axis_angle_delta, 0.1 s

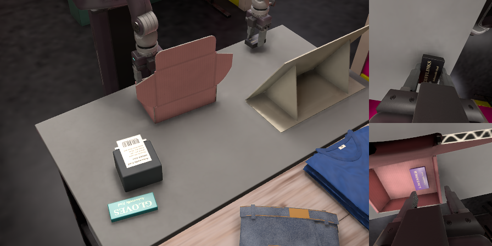R 423 -82 120, 0 0 -100, 2 -100 0, 70. L 288 440 43, -1 -1 -100, -98 -19 1, 49. Base. Camera 1474 -463 1029, -64 31 -71, 45 90 -1

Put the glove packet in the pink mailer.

right position: -1.1 -6.1 0.3; rotation: -0.94 0.27 -0.19 0.1
left position: 0.0 -0.2 0.9; rotation: -0.43 0.86 0.26 0.1; gripper: 4.7
base: 0.0 0.0 0.0
